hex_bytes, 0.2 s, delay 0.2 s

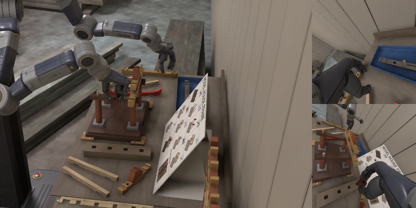R -120 779 1289, 0 100 0, 78 0 63, 18, tips 15 29 124, 24 62 125, 6 63 125, -10 43 56, -22 42 51. L 79 932 1836, 1 100 0, -66 0 -75, 38, tips 16 -20 124, 24 -73 126, 7 -73 125, -10 -40 66, -22 -39 59. Base. Camera 1026, 2 52 85, 100 -3 0

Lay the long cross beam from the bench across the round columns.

800800800800800800F6F8008008008008008008008008008008008008008008006AF7638017F881063D9AB800800800800800800800800800800800800800800800800800800
